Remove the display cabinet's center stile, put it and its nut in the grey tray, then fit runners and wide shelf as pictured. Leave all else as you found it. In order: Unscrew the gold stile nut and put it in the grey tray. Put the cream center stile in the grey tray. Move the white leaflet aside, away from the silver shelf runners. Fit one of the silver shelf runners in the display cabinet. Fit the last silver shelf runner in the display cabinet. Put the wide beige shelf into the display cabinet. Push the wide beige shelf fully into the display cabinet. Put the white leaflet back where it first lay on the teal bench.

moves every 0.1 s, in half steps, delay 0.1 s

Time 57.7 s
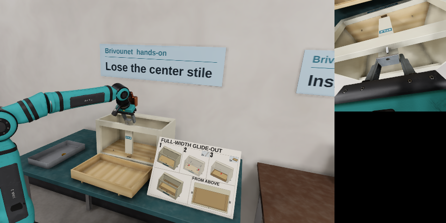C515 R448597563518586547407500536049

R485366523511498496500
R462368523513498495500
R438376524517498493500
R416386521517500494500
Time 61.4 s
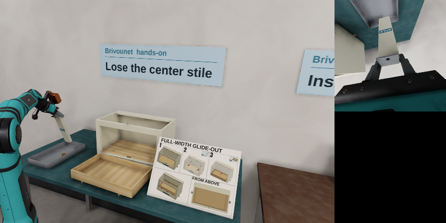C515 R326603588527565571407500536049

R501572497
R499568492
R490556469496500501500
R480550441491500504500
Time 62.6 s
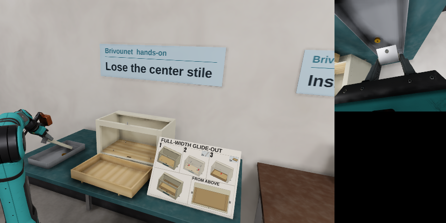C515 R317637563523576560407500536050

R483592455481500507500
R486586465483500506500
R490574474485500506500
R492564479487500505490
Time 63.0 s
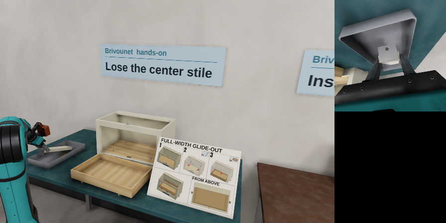C515 R314653555520583553407500536050

R496558484487500505490
R497552486489500504490
R498536490
R498520494494500502516
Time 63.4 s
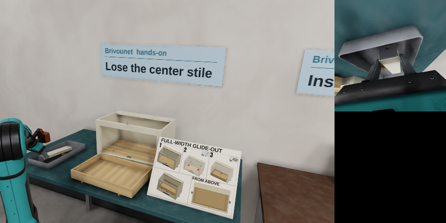C515 R313662553518585549406500535050

hold
hold
hold
hold
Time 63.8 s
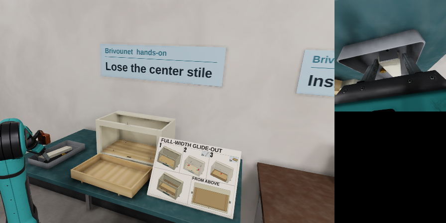C515 R313663553518586547406500535066

R501464497
R501430497500500500470
R511392496500502500500
R525378493497504499500
R560390484497510499500
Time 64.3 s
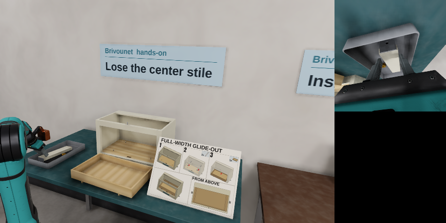C515 R314655553518586547407500536036

R594414476495514498500
R621442469495518498500
R634458467492520497500
R638468465491522495500
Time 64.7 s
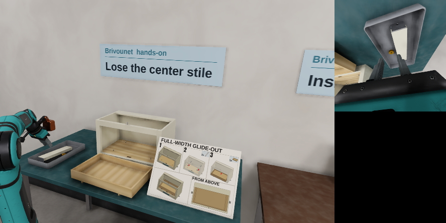C515 R327639550521588544409501542036

R641472464491522495500
R641472464493522495500
R640472464493522495500
R641474466492522495500
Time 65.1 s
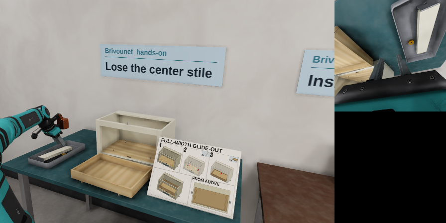C515 R350634544527589536415504552036

R642472465492524495500
R641472465494524495500
R643472464492522493500
R641474464492522493500
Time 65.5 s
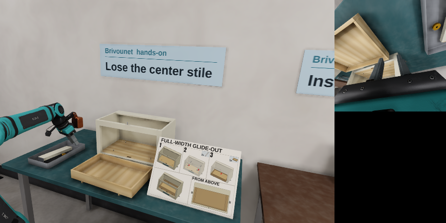C515 R373629539532590529422508562036

R642474466490522495500
R641472465492522494500
R642472466492522494500
R641472465491524494500
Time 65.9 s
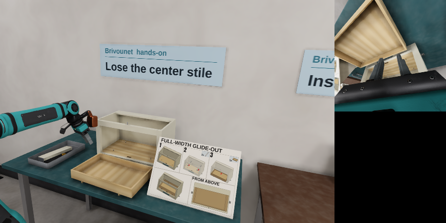C515 R397625533537591520430512571036

R642472465491524495500
R642470467491526495500
R643468466491526495500
R644468468489526494500
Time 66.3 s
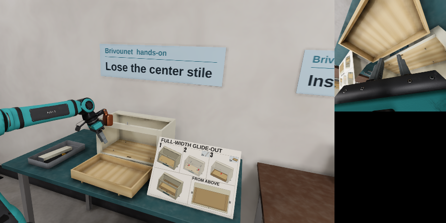C515 R423619527541591510442517580036

R643468470489526495500
R643468471489528495500
R640466472489530496500
R641466472487532495500
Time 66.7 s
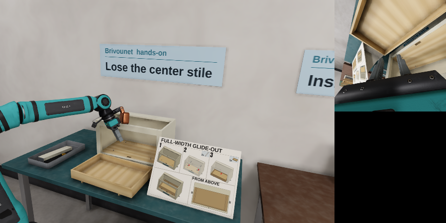C515 R443615523542591500453522586036

R639464475487532496500
R639464476487532494500
R640462476487534495500
R639462477487534496500
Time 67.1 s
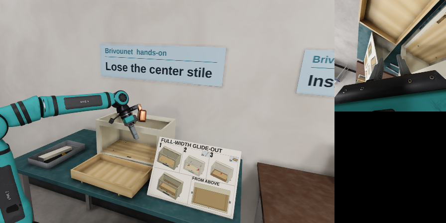C515 R467609518542590486470528591036

R639462479485536496500
R638462480485536495500
R638460480485536495500
R636460478487536494500
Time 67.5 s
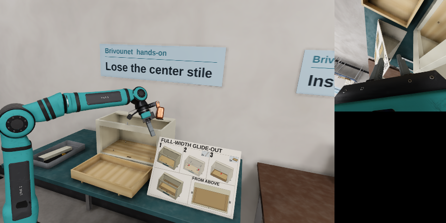C515 R490603515540587471489536593036

R636460481486534495500
R636460480486536496500
R635460481486534497500
R629466479486534495500
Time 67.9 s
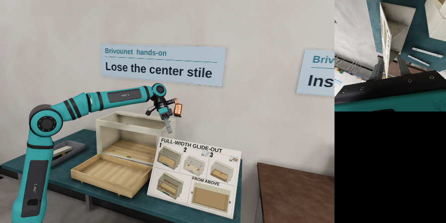C515 R515595511533584456510543590036

R618474477487530496500
R602492470489526496500
R587512462491520496500
R568536453493514498500
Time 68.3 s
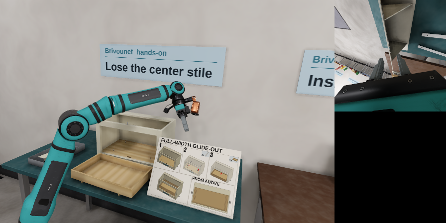C515 R533592508526581447525548584036

R549550450495508497500
R527542463497504499500
hold
hold
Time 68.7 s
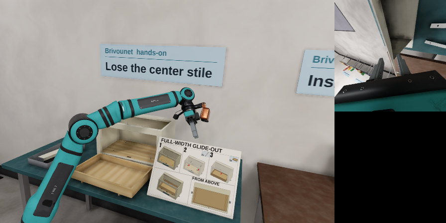C515 R543599500523579443531550581036

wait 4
R497496497
hold
hold
R501510487
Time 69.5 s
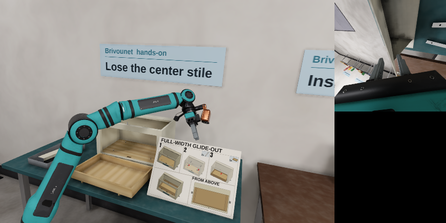C515 R543600500523578443531550581036

R505524474
R510538464
R511542462
R512544463
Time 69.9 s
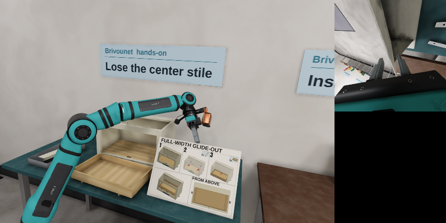C515 R545605495523578443531550581036

R509540467
R506528476
hold
hold
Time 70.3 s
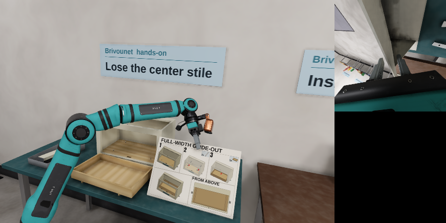C515 R546611491523578443531550581036

R497498499500500500464
hold
hold
hold
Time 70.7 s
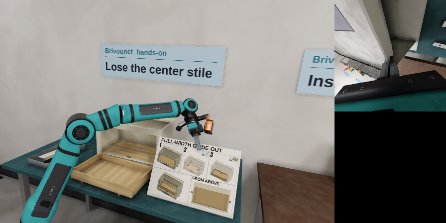C515 R546611491523578443531550581003

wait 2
R500470496
R503446490500496500500
R507436474500488500500
R513446461499480498500
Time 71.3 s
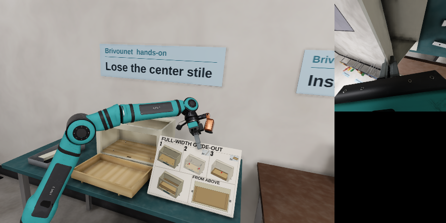C515 R547606490524579443530550581003

R517466447499474498500
R522482443500470500500
R522490438500470500500
R523494437498468500500
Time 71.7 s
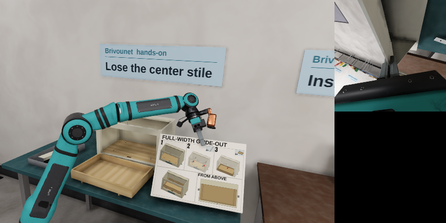C515 R551601482533579448517549585003

R521494437498468500500
R520494439498468500500
R521496438500468502500
R522500439500470500500
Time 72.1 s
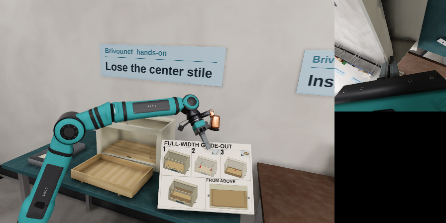C515 R554601473541578454503550587003

R519514446500474500500
R513530457498480500500
R507530475498488502500
hold
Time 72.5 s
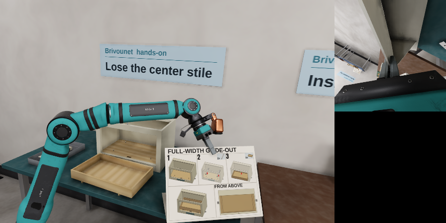C515 R558604464549578461489550586003

hold
hold
hold
R498504498
R499512496498498498500
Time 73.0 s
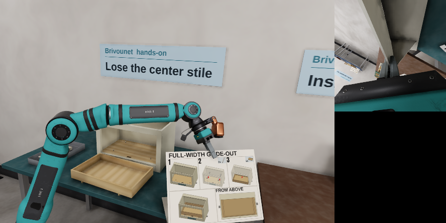C515 R559606463549579462486550586003

R499520496
R498520498
R498512498
R498506500500500500533
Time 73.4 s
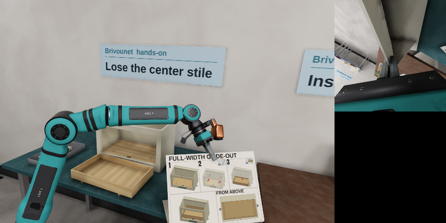C515 R559610462550578462486550585003

R498500498
hold
hold
hold
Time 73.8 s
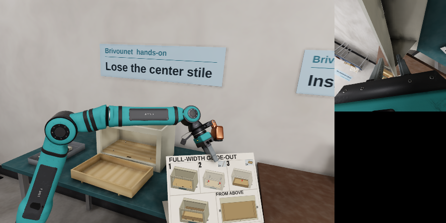C515 R559611463550578462486550585036

hold
R482472511
R466448525500500500504
R452426545502496500500
R450428557506490501500
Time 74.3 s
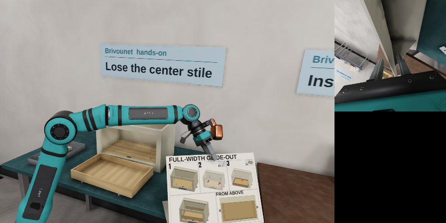C515 R557608464550578462486550585040

R471466566514478502500
R491508570520468504500
R510544570522462503500
R518558571524460504500
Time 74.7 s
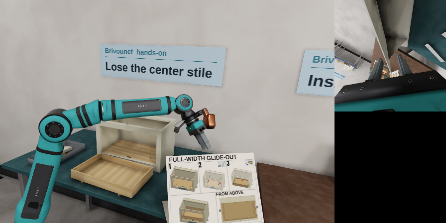C515 R551601475552581472477545586040

R519560571524460504500
R518562569525460503500
R517560569525460503500
R516560569526458502500
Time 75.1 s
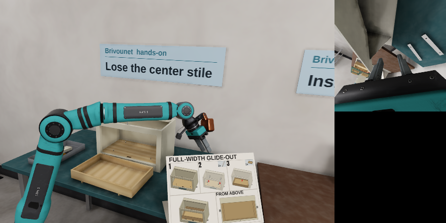C515 R555612488554584497454532583040

R515558569526458504500
R514558569527458503500
R516558569525460504500
R515560570526460503500
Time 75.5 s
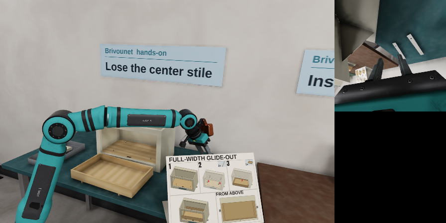C515 R558622500550584522435520573040

R515558569524460503500
R513556568525458503500
R513556568524458503500
R511558567525458503500
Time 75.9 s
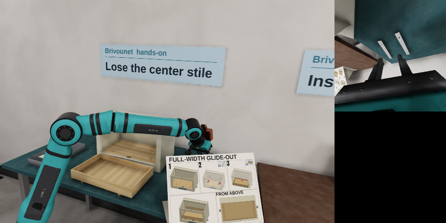C515 R560631511542581541421511560040

R511574563524462503500
R510586557523466503500
R507596539517476502500
R502592523510484502500
